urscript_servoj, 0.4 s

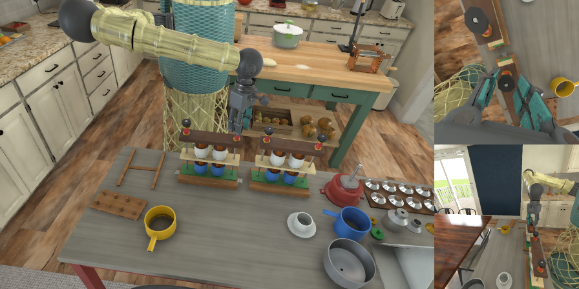R joints 110 24 76 107 -73 -80 -140, 655 58 1136, 0 0 -100, 63 -78 0, 40. Torso joints 733. Camera 1343 -193 1674, -73 19 -66, 19 98 7
servoj([1.9268, 0.4198, 1.3254, 1.8667, -1.2814, -1.3888, -2.4392])
rq_move(164)
set_torso([0.733])

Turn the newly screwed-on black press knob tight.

rq_move(205)
